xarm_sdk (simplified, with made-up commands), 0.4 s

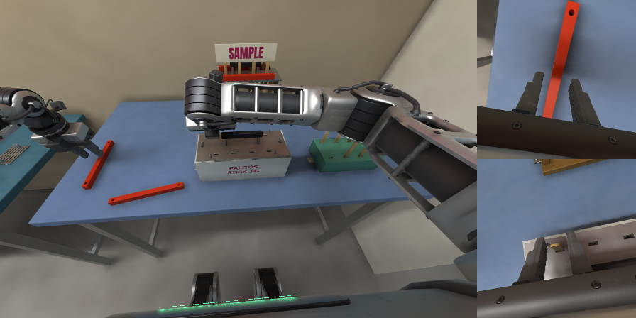R 499 37 141, 64 0 -77, 1 -100 0, 28. L 504 457 51, 17 1 -99, 6 -100 0, 36. Base. Head -4 50. Camera 117 -5 444, 64 -4 -77, -7 -100 0
right.set_servo_cartesian([498.8, 36.9, 140.9, 180.0, -39.6, 0.4])
right.set_gripper_position(216)
left.set_servo_cartesian([504.2, 457.1, 51.4, -180.0, -9.9, 3.6])
left.set_gripper_position(275)
base.move(0.0, 0.0, 0.0)
head.move(-4.0, 49.9)

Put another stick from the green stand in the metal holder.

right.set_servo_cartesian([474.9, 10.7, 191.2, 179.9, -39.5, 0.4])
left.set_servo_cartesian([504.1, 457.1, 51.5, -180.0, -9.9, 3.6])
